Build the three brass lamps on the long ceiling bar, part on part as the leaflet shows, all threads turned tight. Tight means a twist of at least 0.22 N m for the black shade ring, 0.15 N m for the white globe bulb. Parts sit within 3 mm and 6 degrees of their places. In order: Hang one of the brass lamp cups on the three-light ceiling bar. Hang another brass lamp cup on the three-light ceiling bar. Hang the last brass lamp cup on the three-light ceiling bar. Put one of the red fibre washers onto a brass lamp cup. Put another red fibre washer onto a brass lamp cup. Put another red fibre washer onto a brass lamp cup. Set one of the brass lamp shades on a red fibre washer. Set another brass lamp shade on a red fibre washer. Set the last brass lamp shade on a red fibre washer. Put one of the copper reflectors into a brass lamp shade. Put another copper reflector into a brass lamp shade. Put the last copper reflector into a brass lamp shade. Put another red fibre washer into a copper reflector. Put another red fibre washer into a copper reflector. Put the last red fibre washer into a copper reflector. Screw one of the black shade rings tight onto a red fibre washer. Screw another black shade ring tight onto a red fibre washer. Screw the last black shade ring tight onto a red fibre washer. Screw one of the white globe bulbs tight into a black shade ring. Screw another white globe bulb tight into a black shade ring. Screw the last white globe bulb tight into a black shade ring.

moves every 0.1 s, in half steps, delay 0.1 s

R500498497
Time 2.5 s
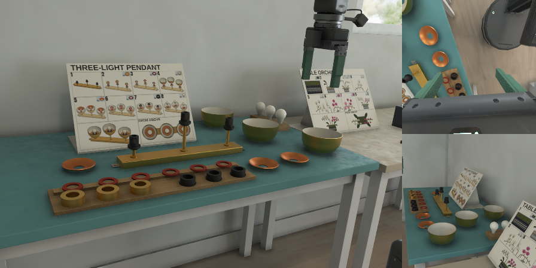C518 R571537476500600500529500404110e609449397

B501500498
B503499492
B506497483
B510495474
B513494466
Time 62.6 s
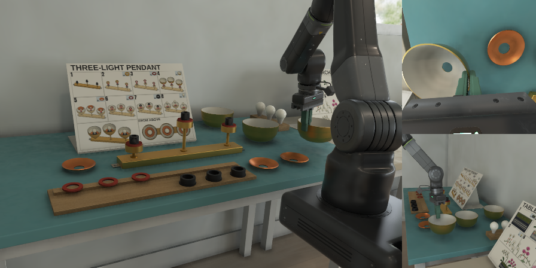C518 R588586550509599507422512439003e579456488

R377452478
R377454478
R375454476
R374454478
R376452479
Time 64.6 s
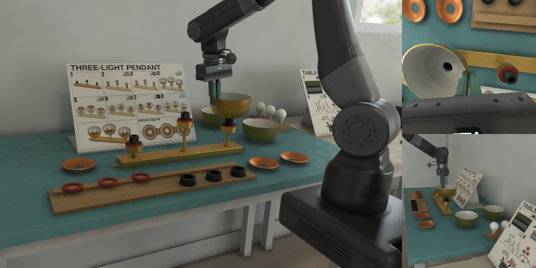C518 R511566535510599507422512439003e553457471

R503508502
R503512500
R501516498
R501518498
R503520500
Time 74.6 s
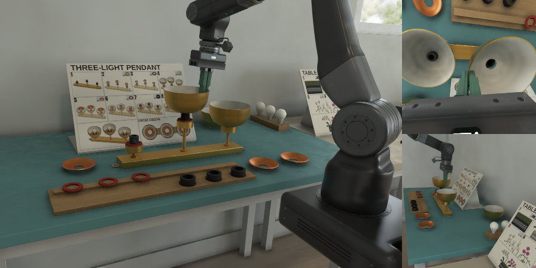C518 R500559536491599493422488439001e555457475

R501516498
R501518498
R502520497
R501518498
R501510498
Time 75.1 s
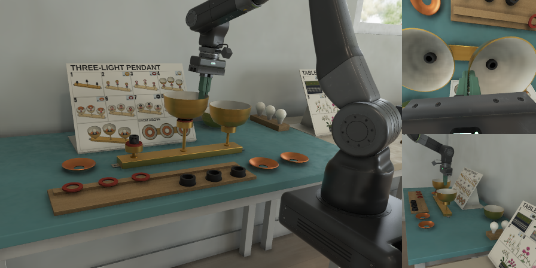C518 R500564536491599493422488439001e553458476

hold
hold
hold
R501498498499500502514
hold
hold
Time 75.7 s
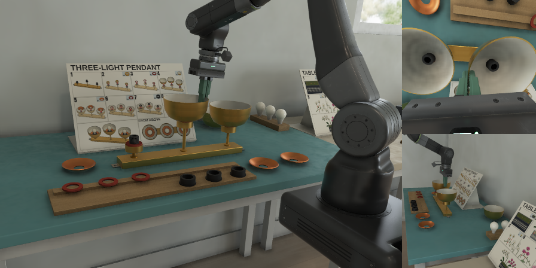C518 R500566536491599492422488439001e552459477

hold
R503496500
R504482501
R506464502
R505456504
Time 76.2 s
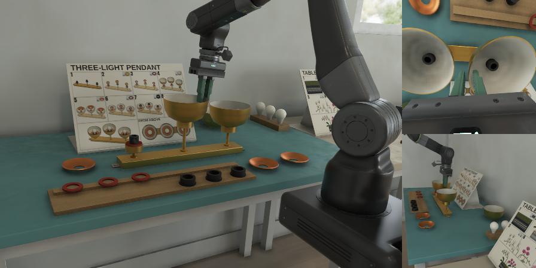C518 R501565536490599492422487439015e553458476

R506458509501498498505
R511468526502492497500
R516478545502484497500
R521502568505474496500
R524524588506468495500
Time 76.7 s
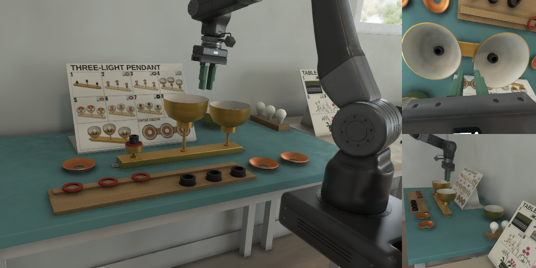C518 R503555542492599493426489434020e555458477

R528536599508466493500
R530538603509464494500
R529540602509464494500
R529542602509464494500
R527546600511464496500
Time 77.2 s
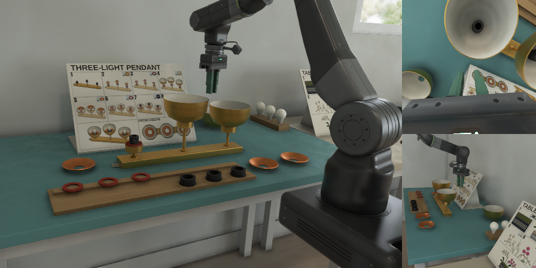C518 R509564568499600498450498414020e549468494

R528548599512464497500
R527548598512466497500
R526548599511466498500
R523548592510468497500
R521548578508472499500
